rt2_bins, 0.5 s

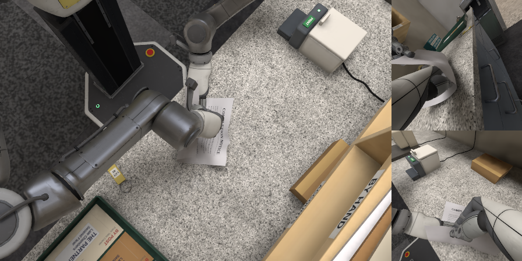R 458 -43 127, -57 20 -79, 78 42 -46, 0, tips 17 42 136, 18 56 136, 7 47 74, -11 45 66. L 412 19 -18, 23 2 -97, -49 87 -10, 40, tips 30 -104 101, 29 -156 104, 5 -165 110, -19 -156 106. Camera 623 -233 953, -15 17 -97, 75 66 -1

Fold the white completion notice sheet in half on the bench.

0 152 141 111 98 183 124 254 128 128 128 128 128 128 128 128 128 128 128 128 128 128 128 128 128 128 140 128 127 127 128 128 128 128 128 128 128 128 128
